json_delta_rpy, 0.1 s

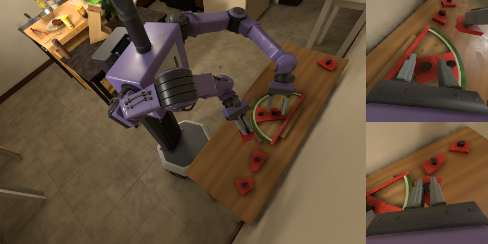R 483 -90 78, 63 -50 -60, -62 -79 0, 17. L 574 57 44, 6 -82 -56, -100 -7 0, 47. Base. Camera 508 -454 773, -37 39 -84, 90 39 -21

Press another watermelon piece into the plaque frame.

{"right": {"position": {"x": 4.9, "y": 6.1, "z": 1.1}, "rotation": {"roll": 0.0, "pitch": 0.0, "yaw": 4.0}, "grip": 0.00}, "left": {"position": {"x": -0.7, "y": 15.2, "z": 8.6}, "rotation": {"roll": 0.2, "pitch": 0.0, "yaw": 2.2}}}
